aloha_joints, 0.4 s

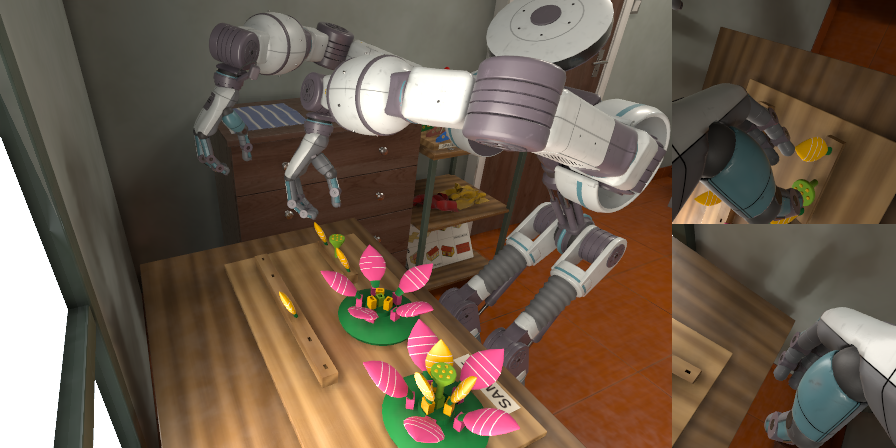R joints 152 48 -105 89 96 -83 41, 804 -274 244, -34 1 -94, 94 -3 -34, 40, tips 21 28 153, 33 88 154, 9 88 154. L joints 149 11 -103 99 95 -86 51, 643 -119 159, -26 46 -85, -80 39 46, 40, tips 21 -28 153, 34 -88 155, 9 -88 155. Torso joints 291. Base. Camera 1037 692 633, -40 -76 -50, -89 46 2
[2.595, 0.194, -1.791, 1.734, 1.653, -1.497, 0.882, 0.33, 0.021, -0.028, 0.153, 0.034, -0.088, 0.155, 0.009, -0.088, 0.155, 2.657, 0.841, -1.839, 1.556, 1.676, -1.440, 0.722, 0.33, 0.021, 0.028, 0.153, 0.033, 0.088, 0.154, 0.009, 0.088, 0.154, 0.291, 0.000, 0.000, 0.000]

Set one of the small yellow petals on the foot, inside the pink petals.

[2.599, 0.155, -1.842, 1.697, 1.615, -1.506, 1.299, 0.33, 0.021, -0.028, 0.153, 0.034, -0.088, 0.155, 0.009, -0.088, 0.155, 2.658, 0.841, -1.839, 1.556, 1.676, -1.441, 0.722, 0.34, 0.022, 0.027, 0.153, 0.033, 0.088, 0.154, 0.009, 0.088, 0.154, 0.290, 0.000, 0.000, 0.000]
